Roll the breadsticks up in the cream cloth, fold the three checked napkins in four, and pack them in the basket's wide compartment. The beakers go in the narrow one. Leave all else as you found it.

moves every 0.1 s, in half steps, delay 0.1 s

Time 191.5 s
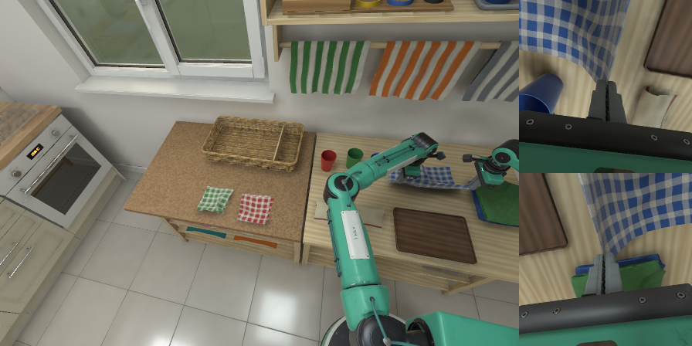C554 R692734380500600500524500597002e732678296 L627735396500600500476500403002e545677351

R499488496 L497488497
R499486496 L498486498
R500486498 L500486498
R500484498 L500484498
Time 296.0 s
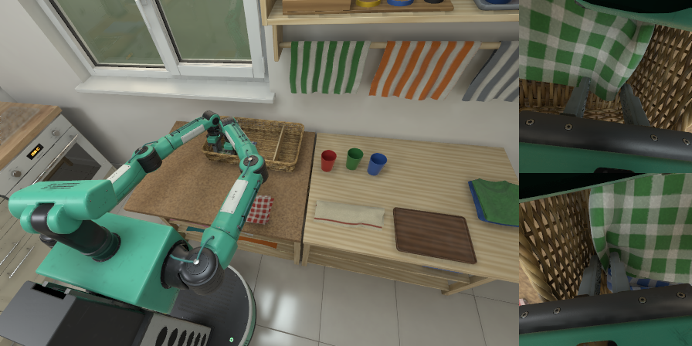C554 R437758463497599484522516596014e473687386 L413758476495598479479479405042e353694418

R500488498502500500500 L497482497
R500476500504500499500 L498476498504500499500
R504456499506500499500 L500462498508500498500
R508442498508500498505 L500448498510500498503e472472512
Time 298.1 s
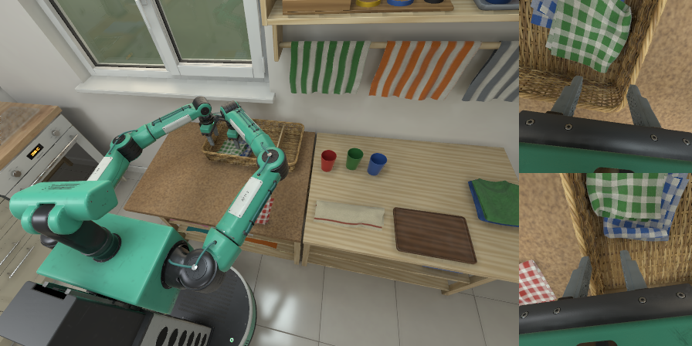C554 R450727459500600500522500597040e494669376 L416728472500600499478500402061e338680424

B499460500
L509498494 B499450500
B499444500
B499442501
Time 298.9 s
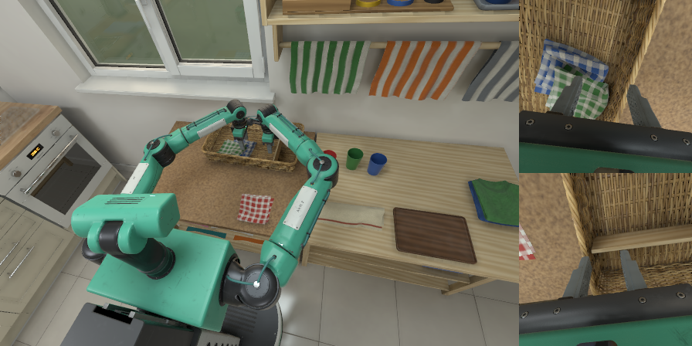C554 R494727447499600500522500597040e537669364 L460728459499600500478500402061e380680411

B499480500
hold
hold
hold
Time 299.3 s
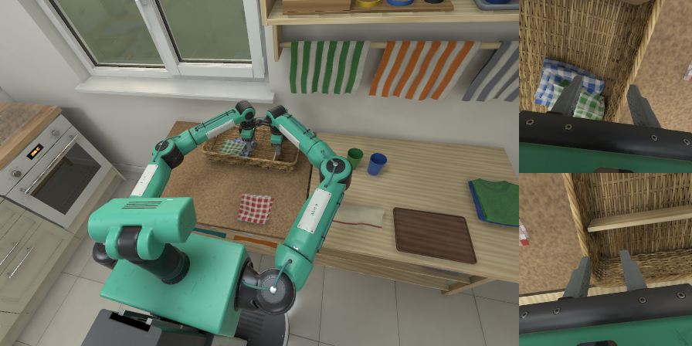C554 R498727445500600500522500597040e541669362 L464728458500600500478500402061e385680410

hold
hold
hold
hold
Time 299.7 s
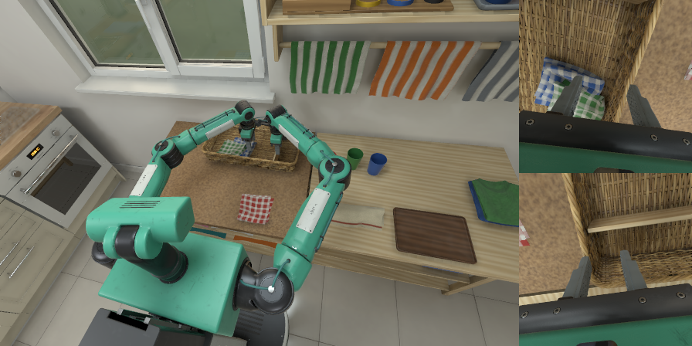C554 R499727445500600500522500597040e542669362 L465728458500600500478500402061e385680410

R496498491 L494498489
R493496479500500500503 L491496479
R488494464 L488496462
R483496448 L484496444500502500497
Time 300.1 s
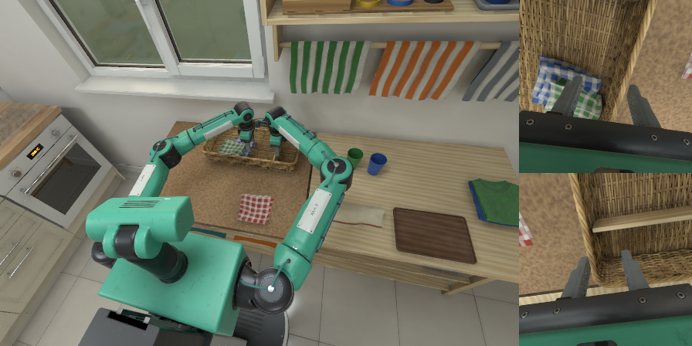C554 R497727441500600500522500597043e544668360 L463728454500600500478500402061e381680410

R478498433502502500500 L479498429502502500500
R475498420502502500505e537492472 L476500415e448508507
R473500414e535492470 L474502407
R471504412500500500503e531500473 L476504405500502500500
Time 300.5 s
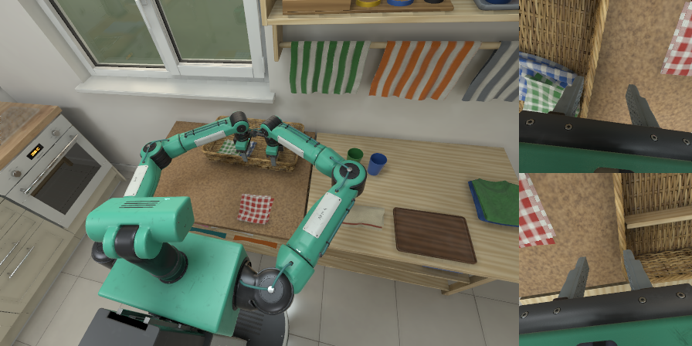C554 R492727424500600502523498597048e553667353 L458728436500600502477501403058e369682411

R473508412e528504476 L476508407
R473512412500502500503e526502476 L476512407500502500497
R471516412e522504479 L478516407
R471518412e519506482 L478518407500500500497
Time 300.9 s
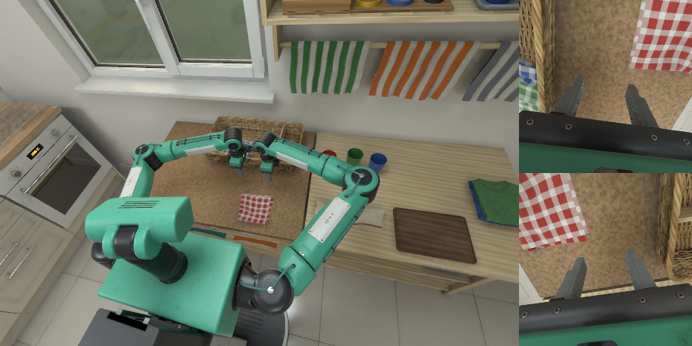C554 R486730405501600503524497597054e559667348 L453731416500600503476503403055e361685411

R473520414500502500500e515508484 L478520409
R472524416500502500505e512512489 L480526408498502500500
R472530418e510512492 L483530410500502500500
R474536418500500500503 L483534412
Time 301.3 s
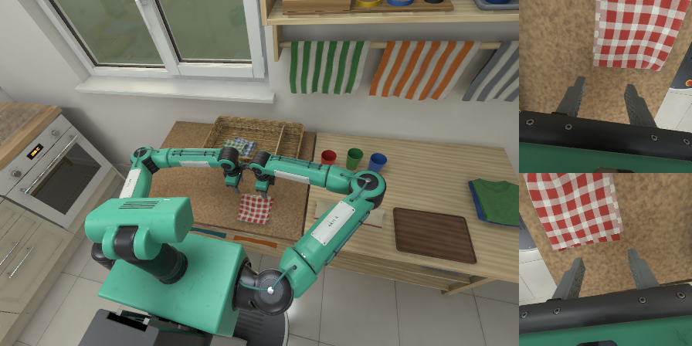C554 R480736386501600503525497597059e562668344 L449737396501600504475504403053e358689410

R475542423 L484540415500502500500
R477544429 L486544423500502500497
R482544443500502500500 L487546437
R487540458 L490540453
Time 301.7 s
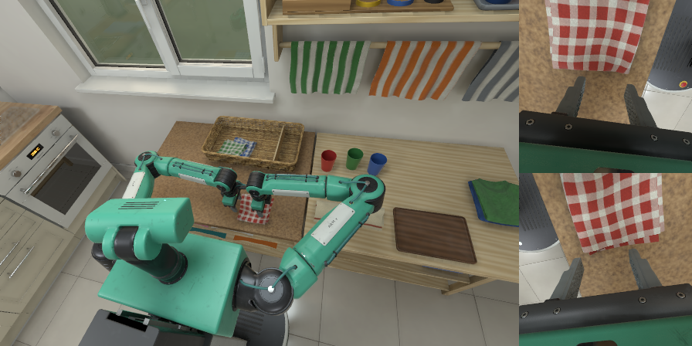C554 R476746371501600504526496597062e563674345 L446746379501600504475504403050e359696409

R490530473 L496530470
R495518485500500500503 L499518484500502500500
R497508495 L498508492
hold
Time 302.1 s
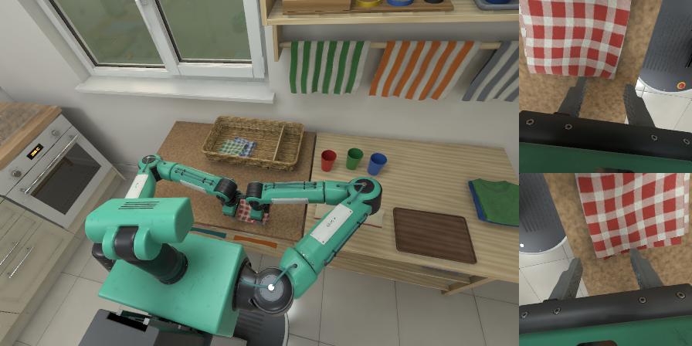C554 R475751368501600504526496596065e562677345 L445751375501600504474504404050e360700409

hold
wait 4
R500504498 L500504498500500500503
R500510500 L500512500500498500507
R498520502500498500500 L500520502
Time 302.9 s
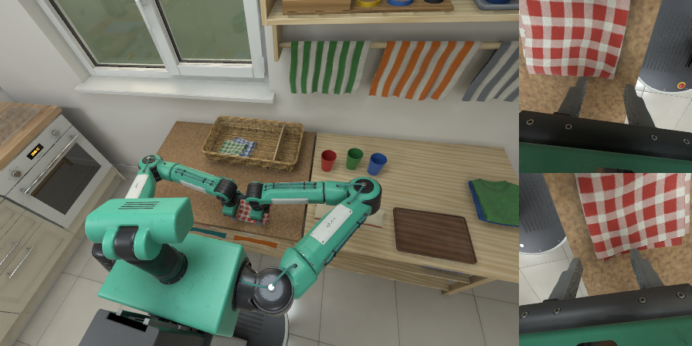C554 R475751368501600504526496596065e562678345 L446752375501600504474504404057e360700409

R498526502e498510502 L500524502500500500503
R500528502 L502528502500500500500
R498526502498498500500 L502528502500498498500
R498528502 L502526502
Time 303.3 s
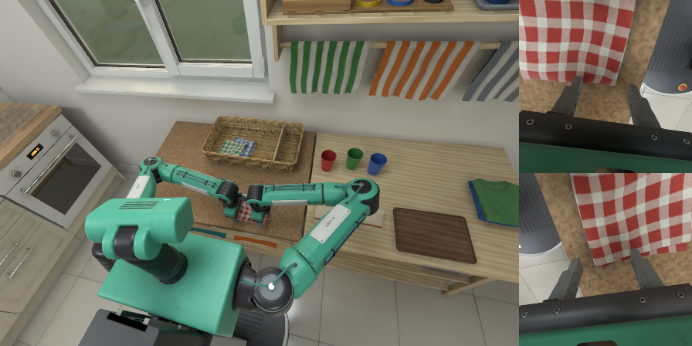C554 R475757369501600503525496597065e561681346 L446758376501600504475504403060e360704408

R500526502 L500526502500498500500
R500520500 L500522500
R500514498 L500514498
hold
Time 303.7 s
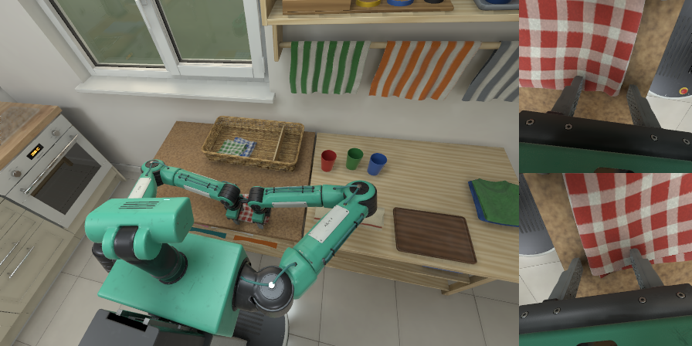C554 R475763369501600503524497597065e561684346 L446764376501600503476503403060e360706407

hold
hold
R500500502500500500495 L500502502500500500494
R501500504 L501502504
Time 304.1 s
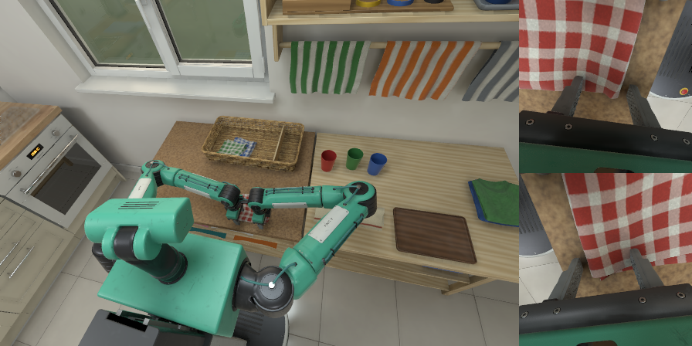C554 R475763369501600503524497597065e561684346 L446764376501600503476503403057e360706407

R501500506500500500493 L501502506502500500494
R502500508500500500493 L502502508
R502500508500500500493 L502502508502500500493
R499500506500500500493 L502502510
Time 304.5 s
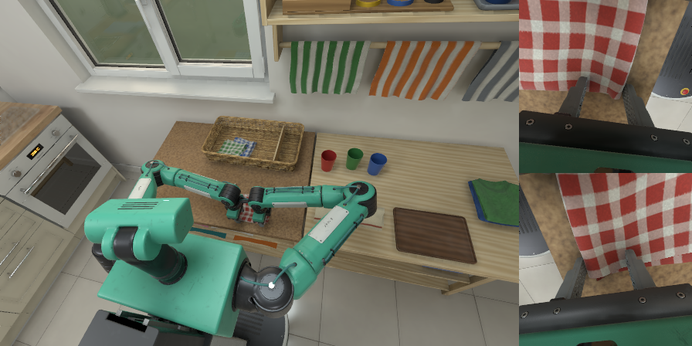C554 R475763371501600504524496597049e561684346 L447764377501600504476504403043e360706407

R499500506502500500493 L502502508502500500493
R501500506502500500493 L500502508
R501500506502500500493 L499502506502500500494
R501500506502500500493 L500502508
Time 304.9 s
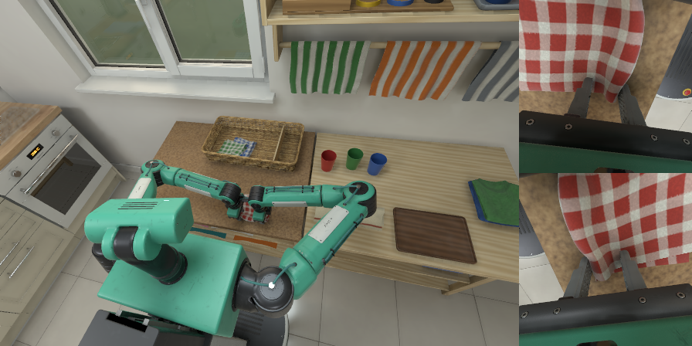C554 R475763372501600505524495597035e561684346 L447764379501600505476505403030e359706407

R501500506502500500493 L501502506502500500494
R502500508502500500493 L502502508504500499500
R502500508502500500493 L499502506504500499494
R502500508504500499493 L500502508
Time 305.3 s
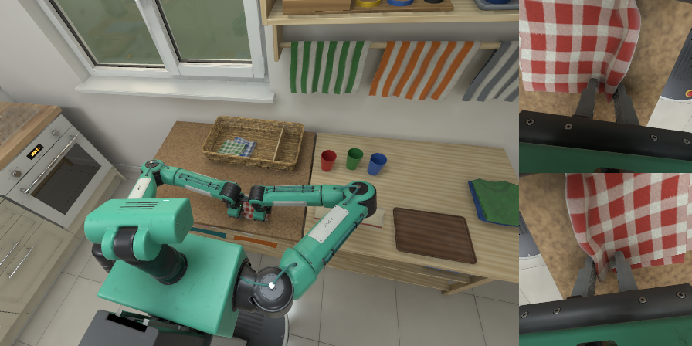C554 R476763374501600506524494597021e561684346 L448764380502600507476507403018e359706407

R502500508504500499493 L500502508504498499494
R502500508506500499493 L500502508506498499500
R502500508508500498495 L501502506508500498496
R502500508507500496496 L501502506508500498500
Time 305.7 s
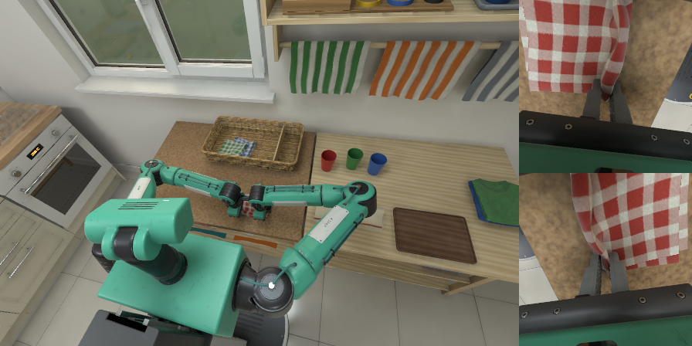C554 R476763375502600510524490597010e561684346 L448764382503599510476510403007e360705407

R503500503505500497500 L499502504
L498502502
R500500500
R500500500500500500497 L498502502502500502497
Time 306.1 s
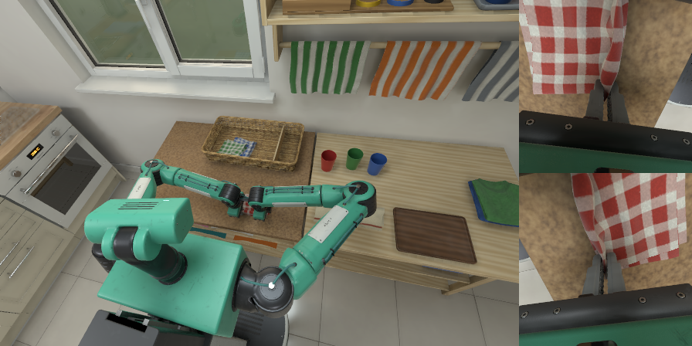C554 R476763376503599513524487596007e561684347 L448764382504599512476512404007e360705407

hold
L498502500
hold
L498502500500500500497
R500500500500500500504
hold
